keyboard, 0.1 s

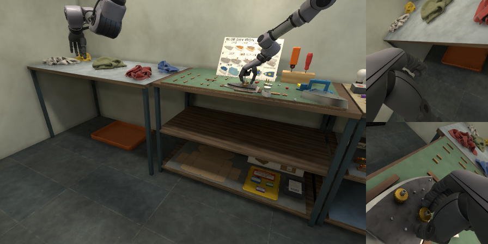R 394 308 1220, 1 100 1, -95 1 31, 30, tips 15 24 125, 22 69 125, 5 69 125, -11 40 66, -27 38 59. L -545 156 1167, 0 100 0, 47 0 -88, 96, tips 15 12 123, 26 -105 124, 5 -106 125, -16 -106 122, -40 -102 103. Base. Camera 1141, 0 43 90, 100 -1 0

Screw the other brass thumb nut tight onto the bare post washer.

R> q10
